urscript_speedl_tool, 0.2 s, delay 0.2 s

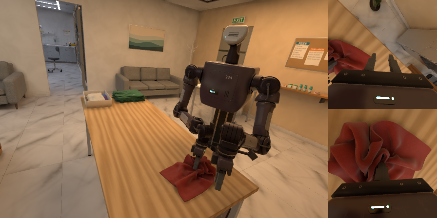R 238 589 686, -13 96 -25, -43 -28 -86, 0. L 258 461 457, -6 98 -16, -33 -17 -93, 36. Base. Camera 1423, 4 36 93, 99 -11 0

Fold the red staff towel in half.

speedl(in_tool([-0.040, 0.059, -0.121, 0.23, -0.05, 0.20]), a=5) # right
rq_move(172) # right
speedl(in_tool([-0.046, -0.015, 0.024, 0.14, -0.07, 0.46]), a=5) # left
rq_move(172) # left
set_base([0.000, 0.000, 0.00])
